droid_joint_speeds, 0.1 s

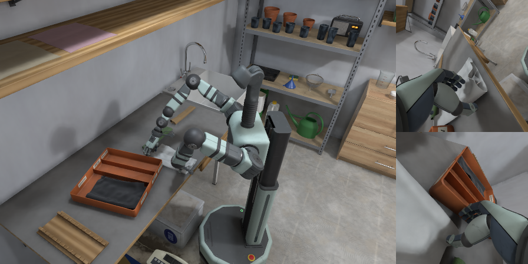R joints 125 26 24 99 4 -7 -70, 559 -147 897, 9 -8 -99, 60 80 -1, 49, tips 12 8 105, 18 71 105, 3 70 105, -11 71 102. L joints 126 -1 19 113 -30 -10 -95, 382 -36 883, 13 -16 -98, 33 94 -11, 50, tips 12 -8 104, 18 -70 105, 3 -71 105, -11 -71 102. Torso joints 714. Base. Camera 378 1085 2039, -6 -78 -62, -100 5 3

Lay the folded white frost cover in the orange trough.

[0.02, 0.04, -0.03, 0.01, -0.02, -0.02, -0.03, 0.37, 0.000, 0.000, 0.000, 0.000, 0.000, 0.000, 0.005, 0.010, 0.007, 0.000, 0.000, 0.000, -0.04, -0.01, -0.01, -0.01, 0.00, 0.02, -0.02, 0.38, 0.000, 0.000, 0.000, 0.000, 0.000, 0.000, 0.000, 0.000, 0.000, 0.000, 0.000, 0.000, 0.000, 0.000, 0.000, 0.00]
